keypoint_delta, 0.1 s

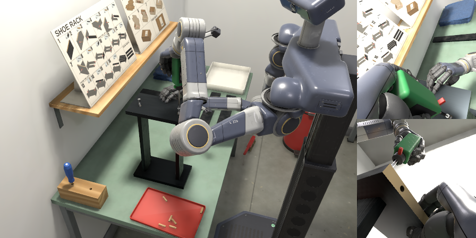R -43 724 1024, -69 0 -73, 1 -100 0, 9, tips 14 34 124, 20 58 125, 3 58 125, -13 58 121, -29 57 109. L 3 546 944, 3 100 2, 46 1 -89, 35, tips 17 -23 124, 24 -73 126, 5 -73 125, -13 -66 122, -28 -68 109. Base. Camera 1093, 0 62 79, 100 0 0

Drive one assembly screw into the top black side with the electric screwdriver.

R499500500501491500501510500t506546472i500473486m502484492r502493497l502495499 L499506501494501512509501486t500453477i497532489m500518493r500500500l500500500 B500500500
